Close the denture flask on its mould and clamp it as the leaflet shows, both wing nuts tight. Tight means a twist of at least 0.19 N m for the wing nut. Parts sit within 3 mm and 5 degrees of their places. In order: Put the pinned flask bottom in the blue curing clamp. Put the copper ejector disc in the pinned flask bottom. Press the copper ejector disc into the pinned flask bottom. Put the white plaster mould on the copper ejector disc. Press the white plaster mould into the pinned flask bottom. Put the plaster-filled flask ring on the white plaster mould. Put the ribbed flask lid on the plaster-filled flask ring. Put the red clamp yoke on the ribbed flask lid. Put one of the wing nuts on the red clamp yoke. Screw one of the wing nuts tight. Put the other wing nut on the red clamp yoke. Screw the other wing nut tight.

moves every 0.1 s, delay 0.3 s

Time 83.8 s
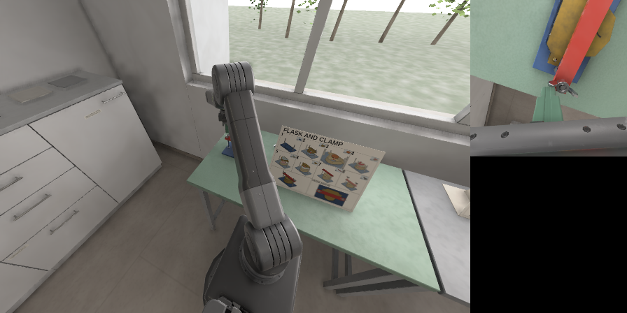C547 R492649438500600500509500400000e501543357

R478499481500481500500
R473499497500481500500
R474500509499481500500
R485499521499481500500
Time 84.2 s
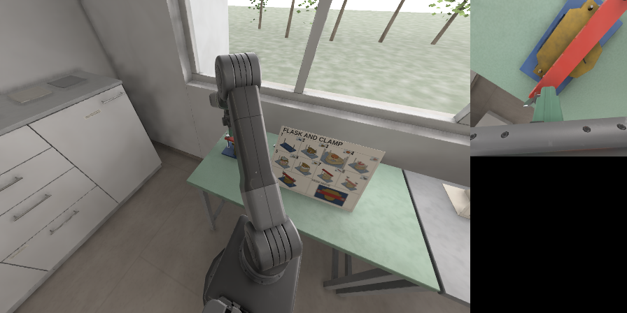C547 R492648429499600501536501407000e500537352

R497500527500482501500
R507500523501488501500
R515499514
R512498506
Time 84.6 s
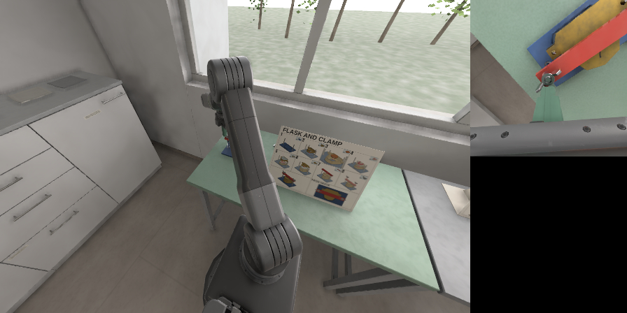C547 R485648434500600499561499421000e496543357

hold
hold
hold
R501494494500500500540
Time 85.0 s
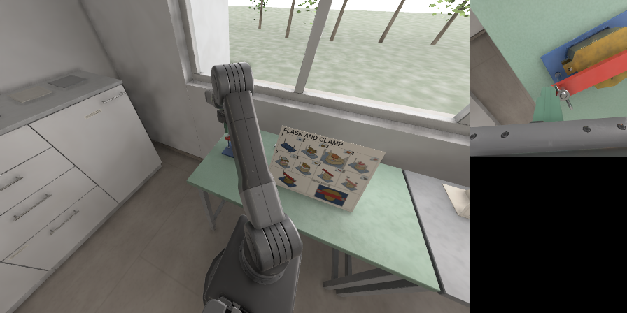C547 R489649439500600499566500425000e499545359

R502491489500501500500
R503496483
R504507482500501500500
R503514488500501500500
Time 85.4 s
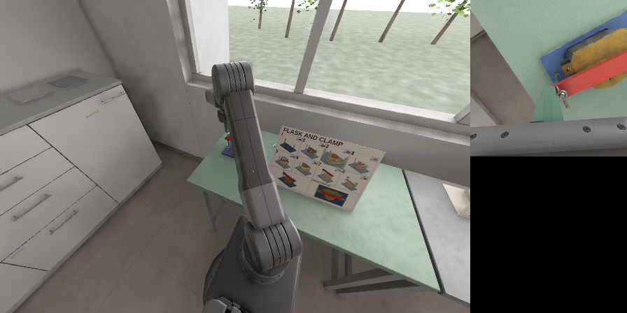C547 R489647438500600500566500425000e499543357

R501514495
R500508499
R500502499
hold
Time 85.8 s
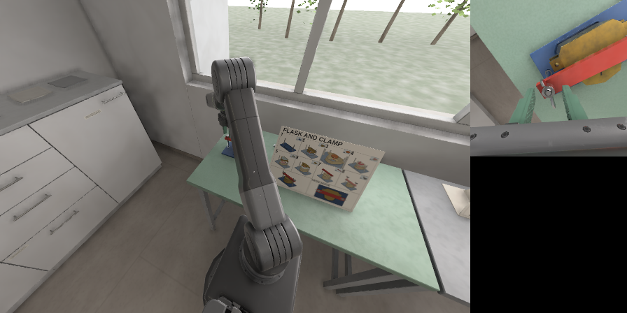C547 R490652433500600500565500424040e499542356

R501499499500500500460
hold
hold
hold
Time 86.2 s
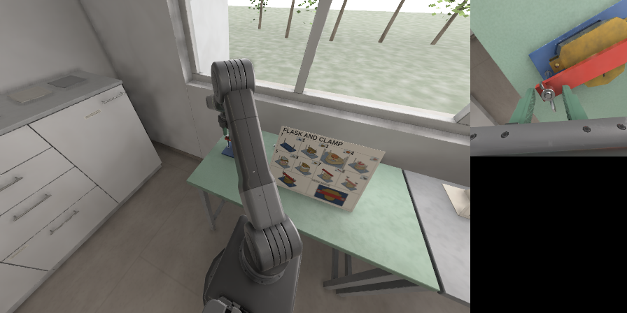C547 R490652433500600500565500424040e499542356

hold
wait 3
R500499498501520500500
R500499498501540500500
R500499498500547500500
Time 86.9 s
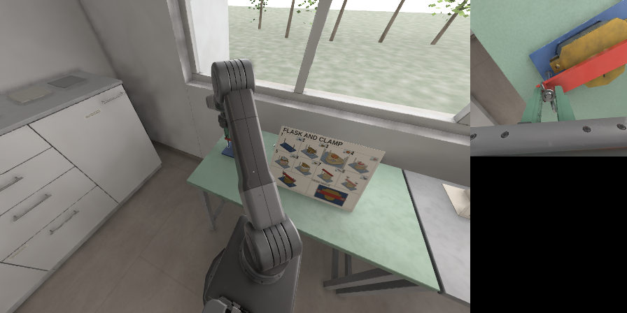C547 R490652433500600500565500424018e499542356

R500499498500548500500
R500499498500548500500
R500499498500548500500
R500499498500548500500
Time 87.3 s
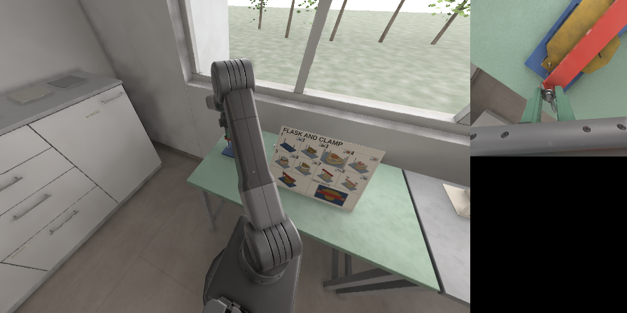C547 R490652433500600500516500401018e499542356

R500499499500546500500
R500499499500540500500
R500499499500534500500
R501499498500527500500
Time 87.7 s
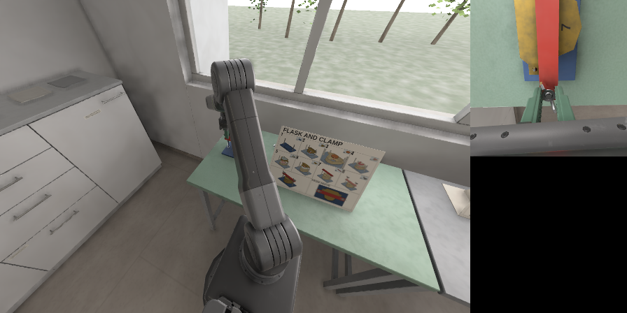C547 R490653433500600500448500415018e499542356

R501499498500520501500
R501499498500515501500
R501499498500511500500
R501499498500507500500
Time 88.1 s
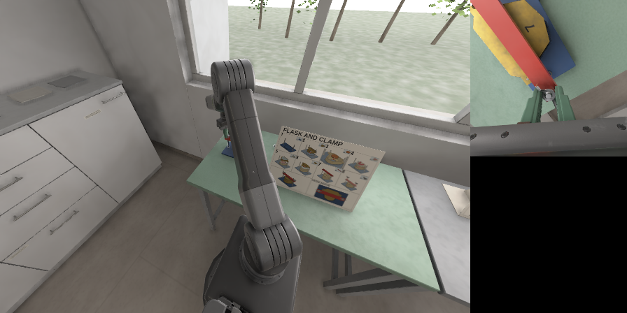C547 R490653433500600500416500446019e499542356

hold
hold
R500499498500503500521
hold
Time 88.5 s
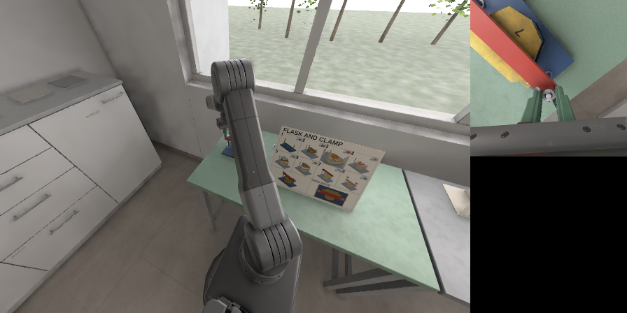C547 R490653433500600500411500455019e499542356

hold
hold
hold
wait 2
R501499499
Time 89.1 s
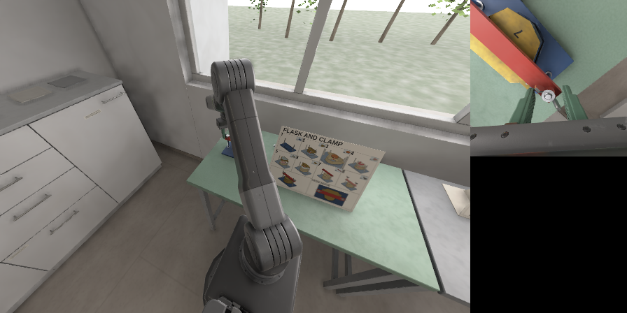C547 R490653433500600500410500457040e499542356

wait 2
R501486499
R504474499501502500500
R520470501504508502500
R538476503508515503500
